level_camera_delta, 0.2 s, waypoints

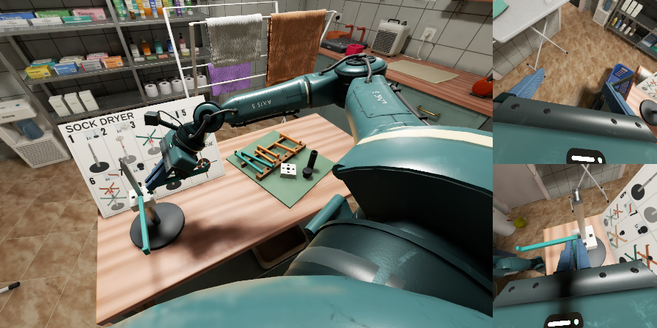R -221 355 312, -69 65 -32, -42 -1 91, 8. L -560 226 -138, -62 63 46, 59 0 81, 110. Base. Head -43 44. Camera 553, 0 69 72, 100 0 0

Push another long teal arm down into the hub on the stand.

R495501505500502500492 L500500500 B500500500
